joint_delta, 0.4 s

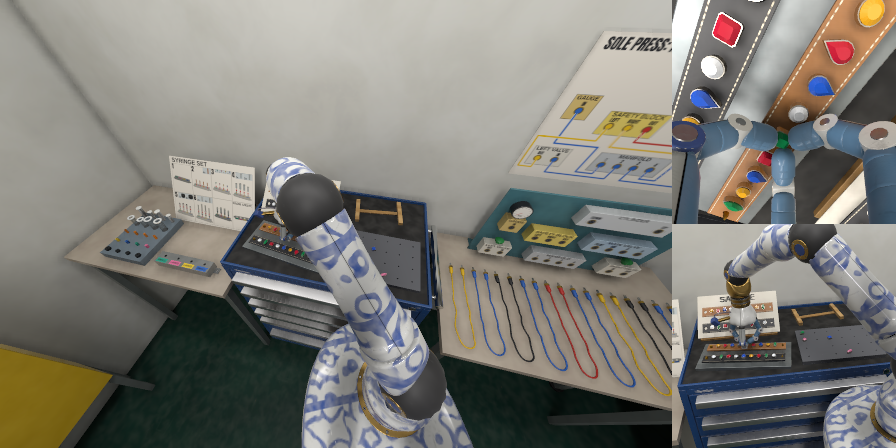R joints -37 40 -22 85 16 58 42, 548 202 990, 0 0 -100, 86 -50 0, 10, tips 0 -14 132, 11 6 133, -11 6 133. Torso joints 581. Base. Camera 18 138 1604, 66 -11 -74, -17 -99 0

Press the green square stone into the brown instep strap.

R500502501501501497500500t500499500i501500500m499500500 B500500500
